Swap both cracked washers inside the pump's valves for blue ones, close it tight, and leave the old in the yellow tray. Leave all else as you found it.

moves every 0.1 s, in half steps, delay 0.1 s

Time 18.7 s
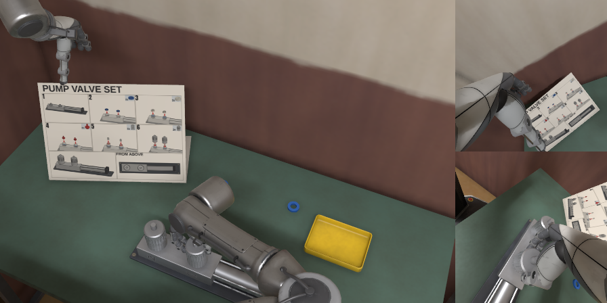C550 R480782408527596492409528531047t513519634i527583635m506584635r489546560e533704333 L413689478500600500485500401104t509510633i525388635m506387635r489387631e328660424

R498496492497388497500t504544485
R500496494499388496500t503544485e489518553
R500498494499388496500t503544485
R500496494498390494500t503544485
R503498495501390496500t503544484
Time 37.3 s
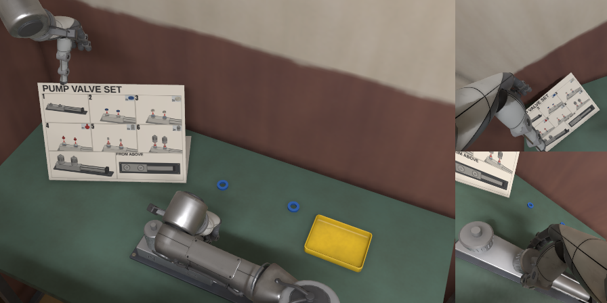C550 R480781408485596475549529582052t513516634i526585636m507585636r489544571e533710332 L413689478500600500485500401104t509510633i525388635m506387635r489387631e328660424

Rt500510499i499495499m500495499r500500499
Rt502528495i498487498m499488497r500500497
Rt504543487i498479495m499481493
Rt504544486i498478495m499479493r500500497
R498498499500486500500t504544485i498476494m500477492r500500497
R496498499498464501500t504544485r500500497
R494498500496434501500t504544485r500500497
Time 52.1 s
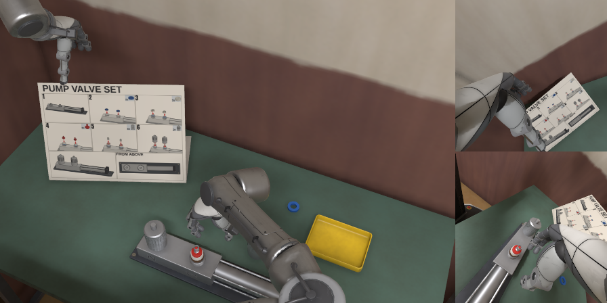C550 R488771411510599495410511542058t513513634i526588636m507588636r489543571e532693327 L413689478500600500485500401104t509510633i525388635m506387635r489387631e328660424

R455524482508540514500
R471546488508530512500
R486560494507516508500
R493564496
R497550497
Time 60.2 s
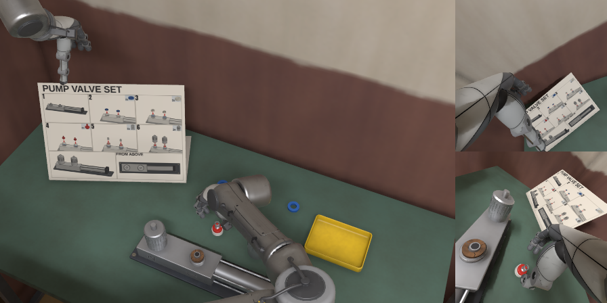C550 R490787432500600500424500565053t513516634i526585635m507586635r489543571e532708338 L413689478500600500485500401104t509510633i525388635m506387635r489387631e328660424

R462466415498502501500
R464476419
R470492434
R477512450499500502500
R485534469
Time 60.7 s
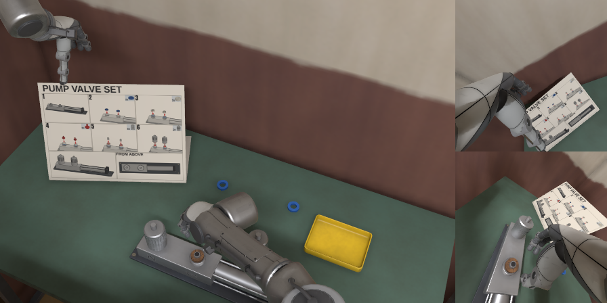C550 R481780412501600500425501566052t513517634i526585635m507585635r489543571e533695323 L413689477500600500485500401104t509510633i525388635m506387635r489387631e328660424

R494546485
R496540495
R497526497
hold
R497500497
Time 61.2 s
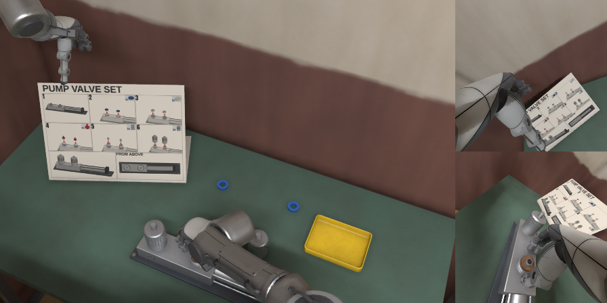C550 R480789408500600499425500566052t513517634i526585635m507585635r489543571e533699323 L413689478500600500485500401104t509510633i525388635m506387635r489387631e329660424

hold
hold
hold
hold
R498496501
R496496501t501504500i500496500m500496500
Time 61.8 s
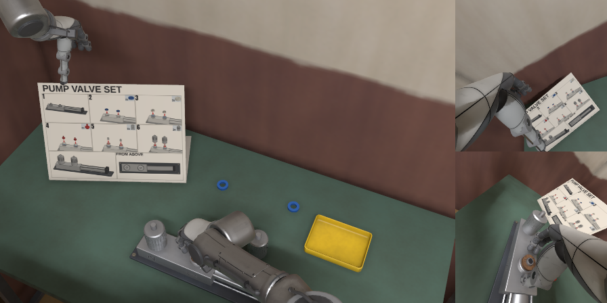C550 R480790408500600499425500566052t513517634i526585635m507585635r489543571e533699323 L413689478500600500485500401104t509510633i525388635m506387635r489387631e329660424

R496496501i500495500m500495500
Rt501504500
Rt501503500i500496500m500495500
Rt500503500i500496500m500495500
Rt500503500i500496500
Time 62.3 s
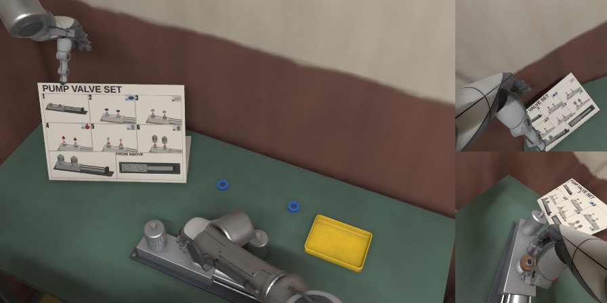C550 R479789409500600499425500566041t514521634i526579635m507578635r489543571e533699323 L413689478500600500485500401104t509510633i525388635m506387635r489387631e329660424

Rt500503500i500496500m500495500
Rt500503500i500496500m500496500
Rt500503500i500496500m500496500
Rt500503500i500496500m500495500
Rt501503500i500496500
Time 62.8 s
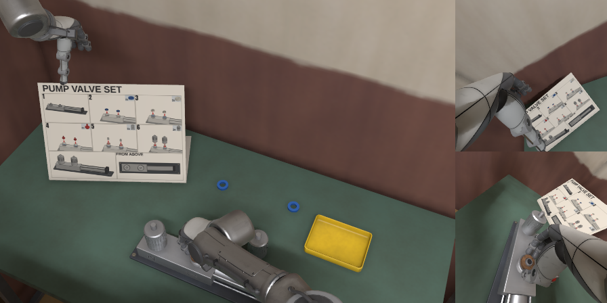C550 R479789408500600499425500566030t514525634i526573635m507572635r489543571e533699323 L413689478500600500485500401104t509510633i525388635m506387635r489387631e329660424

Rt500499500i500496500m500501500
Ri500496500
Rt500504500i499500500m500497499
R499492498t501510499i499499500m500495499r500500498
R498484499t500506499i499499499m500496499r500500497
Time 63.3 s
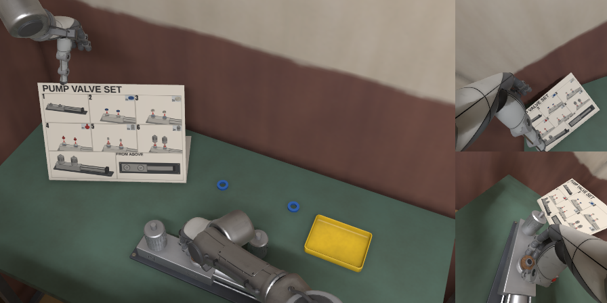C550 R479789408500600499425500566029t514526634i526570636m507571635r489543571e533699323 L413689478500600500485500401104t509510633i525388635m506387635r489387631e329660424

R498476499502502499500t500505499i500496499m500495499r500500497
R498472499502504499500t500506499r500500497
R506464498500514500500t500507499r500500497
R521458500500526500500t500509498i499496499m499495498r500500497
R543468504500536500500t500509498r500501497
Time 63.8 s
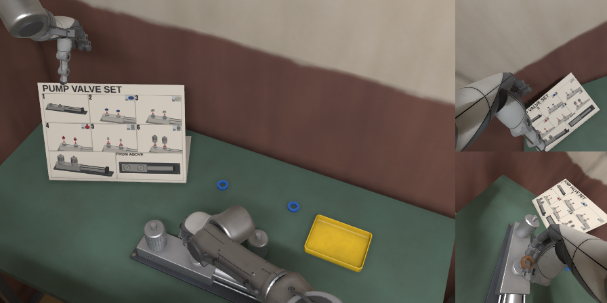C550 R481782409500600500430500572027t515527634i526569635m507570636r489544566e533695320 L413689478500600500485500401104t509510633i525388635m506387635r489387631e329660424

R566484505500548500500t500509498i499495499m500494498r500501497
R584494509500560500500t500510498m500494498r500501497
R590498509500570500500t500511498i499494499m500493498
R590500509499574498500t500512498r500501498
R586500508501574498500t500512497
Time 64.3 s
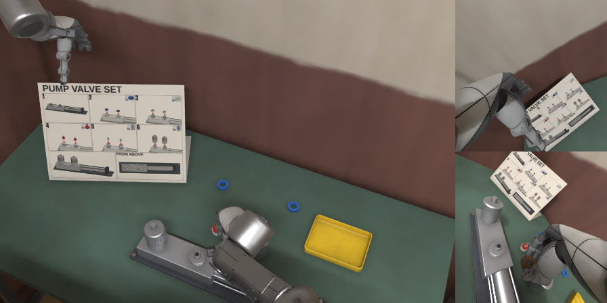C550 R502779411499600499477501597026t515527634i525569636m507569636r489545562e531687312 L413689478500600500485500401104t509510633i525388635m506387635r489387631e329660424

R582500509501576498500t500512497r500502499
R582500509501576498500t500512497
R580500510501576498500t500512497
R579502508501576498500t500512497e508532521
R579504508499576498500t500512497e508536529
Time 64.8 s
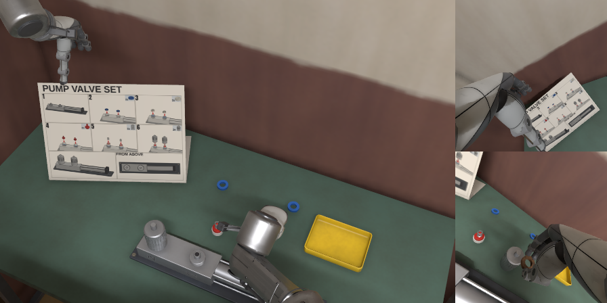C550 R525779414499600500547501588026t515527634i525569636m507569636r489547560e531688312 L413689478500600500485500401104t509510633i525388635m506387635r489387631e328660424

R578506508499574498500t500512497
R578510508499574496500t499512497
R579516508499576496500t499512497
R584520509499576498500t499512497
R586522508498576499500t499512497i500495498
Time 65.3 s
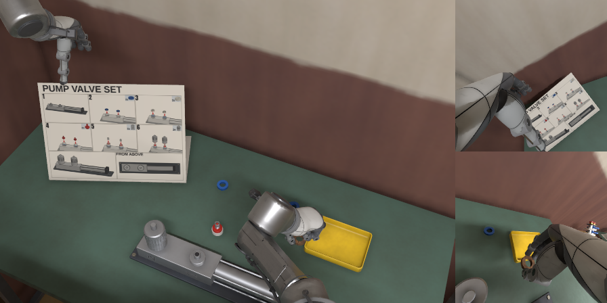C550 R548782416499600501594501535026t515527634i525569636m507569636r489547560e533700320 L413689478500600500485500401104t509510633i525388635m506387635r489387631e328660424

R586524508497572497500t499512497
R584524511499568496500t499512497
R567532507499556498500t499512498i499496499
R543542504498542499500t499512498m500493497
R521542500497530497500t499512498
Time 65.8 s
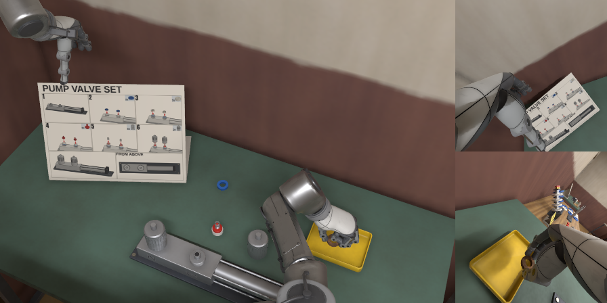C550 R570790418499600500597502475025t515527634i526568635m507569636r489547560e532716336 L413689478500600500485500401104t509510633i525388635m506387635r489387631e328660424

R504532499499516496500t499512497
R497518497499506498500t499510498i499497499m500494498
R497504497t498508498m500495498
Rt498508498
Rt498508498i500497499
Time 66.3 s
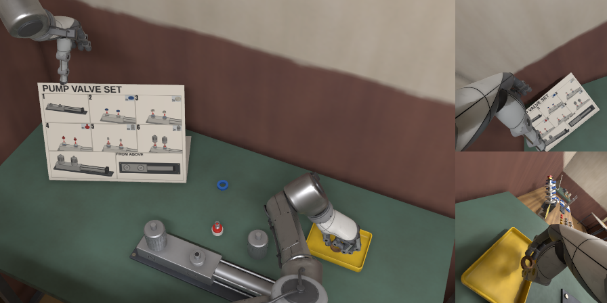C550 R572797418500600500593500464026t515527634i525569635m507569636r489547560e530723342 L413689478500600500485500401104t509510633i525388635m506387635r489387631e328660424

Rt498509498
Rt498509498
Rt498509498
Rt498509498i499498500
Rt498509498
R498506499t498509498
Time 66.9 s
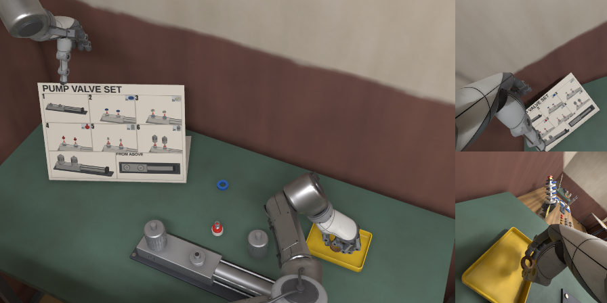C550 R572797418500600499593500465026t515527634i526569635m507569635r489547560e530723342 L413689478500600500485500401104t509510633i525388635m506387635r489387631e328660424

R499518498t498509498
R499526498t498509498e493514512
R499526498t498509498
R498518499t498509498
R497512497t498509498i500497499
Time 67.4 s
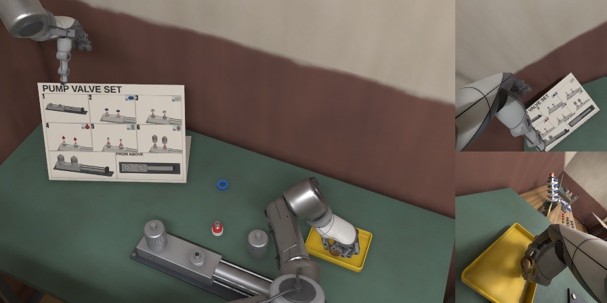C550 R572803419500600499593500464026t515527634i526569636m507569635r489547560e529726343 L413689478500600500485500401104t509510633i525388635m506387635r489387631e328660424

Rt498508498
R498498499t498509498
Rt498509498
Rt498509498
Rt498507498i499498499
Rt499503500i500499500m500498500
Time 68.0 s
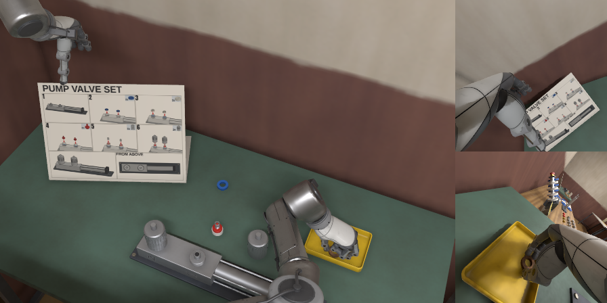C550 R572804419500600499594500465026t515527634i526568635m507569635r489547560e529727343 L413689478500600500485500401104t509510633i525388635m506387635r489387631e328660424

Rt500499500i500501500m500501500
hold
Ri500501500m500501500
Rt500499500i500501500m500501500
Rt500498500i500503500m500503500
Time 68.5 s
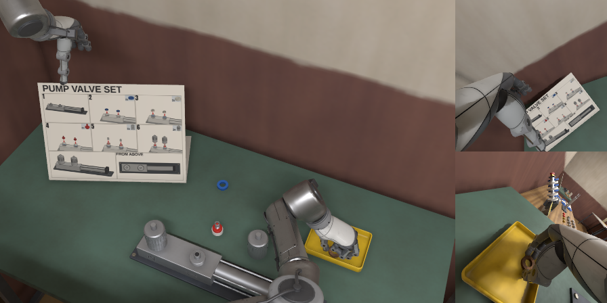C550 R572804419500600499593500465029t514525634i526570635m507571636r489547560e529727343 L413689478500600500485500401104t509510633i525388635m506387635r489387631e328660424

Rt499494500i500507500m500508500r500499502
Rt499492500i500511500m500512500r500498506
R497488497t499495500i500509500m500509500r500497507
R497476497r500498507
R498462499t500501500r500499505
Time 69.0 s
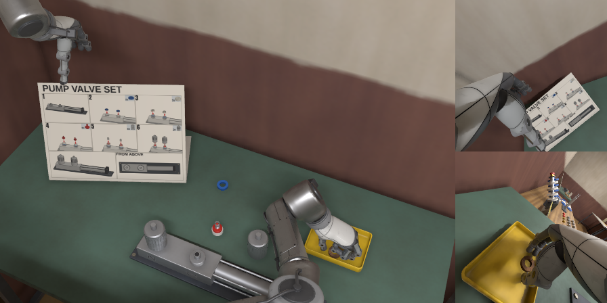C550 R572803418500600499593500465047t513518634i526580635m507582636r489545566e529726343 L413689478500600500485500401104t509510633i525388635m506387635r489387631e328660424

R498452499
R498456499r500500502
R498468499t500501500
R498482499
hold
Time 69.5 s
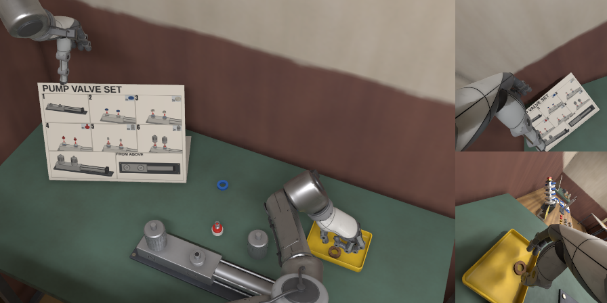C550 R572794419500600500594500465047t513519634i526582635m507583636r489544571e530722342 L413689478500600500485500401104t509510633i525388635m506387635r489387631e328660424

hold
hold
Rt500498500i499504501m499497499
Rt498490501i496513502m498482489
Rt497480501i495522501m498469471
Rt496475499i493522499m500470453
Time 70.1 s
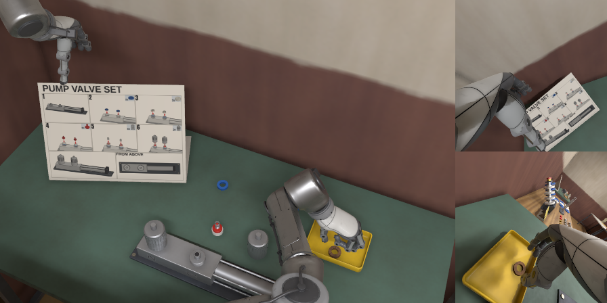C550 R572793419500600499594500465051t512513635i524591637m506571629r489544571e530721342 L413689478500600500485500401104t509510633i525388635m506387635r489387631e328660424

Rt497481498i494517497m500483461
Ri498509498m501496480
Ri498503499m501498493
Rm501500495
Rt500502500i498499500
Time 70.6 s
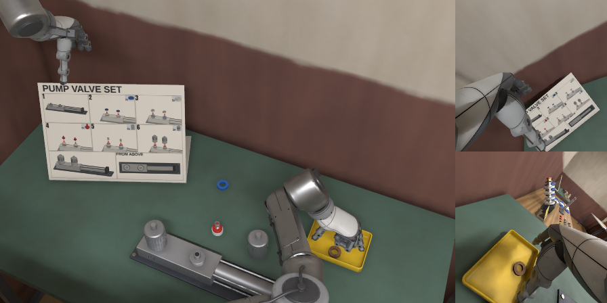C550 R572793419500600499594500465072t509490633i518611635m506546584r489544571e530721342 L413689478500600500485500401104t509510633i525388635m506387635r489387631e328660424

R493496506500492500500t501506501i499495501
R486496515500480500500t501509501i499492501
R478496525502464499500t502510500i500490500
R474496533502452499500t502510500i500490500
R470496538500438500500t502509498i500490498e504488493
